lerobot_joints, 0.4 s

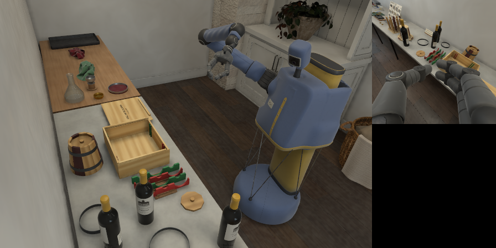R joints 118 46 -62 131 -71 0 -133, 619 -10 434, 63 61 -49, 74 -67 11, 8, tips 0 -16 173, 15 14 176, -15 14 176. Torso joints 455. Base. Camera 1227 1255 1101, -28 -76 -59, -95 31 5
{"j1.pos": 117.9, "j2.pos": 45.9, "j3.pos": -62.1, "j4.pos": 131.3, "j5.pos": -71.5, "j6.pos": -0.1, "j7.pos": -132.6, "grip.pos": 5, "thumb_x.pos": 0.0, "thumb_y.pos": -15.9, "thumb_z.pos": 173.4, "index_x.pos": 15.2, "index_y.pos": 14.1, "index_z.pos": 176.1, "middle_x.pos": -15.2, "middle_y.pos": 14.1, "middle_z.pos": 176.1, "t1.pos": 454.7, "forward.pos": 0.0, "left.pos": 0.0, "turn_left.pos": 0.0}

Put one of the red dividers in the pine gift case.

{"j1.pos": 117.9, "j2.pos": 45.9, "j3.pos": -62.1, "j4.pos": 131.3, "j5.pos": -71.5, "j6.pos": 0.0, "j7.pos": -132.6, "grip.pos": 13, "thumb_x.pos": 0.0, "thumb_y.pos": -21.7, "thumb_z.pos": 176.3, "index_x.pos": 15.2, "index_y.pos": 20.3, "index_z.pos": 177.8, "middle_x.pos": -15.2, "middle_y.pos": 20.3, "middle_z.pos": 177.8, "t1.pos": 454.7, "forward.pos": 94.8, "left.pos": 23.6, "turn_left.pos": 2.3}
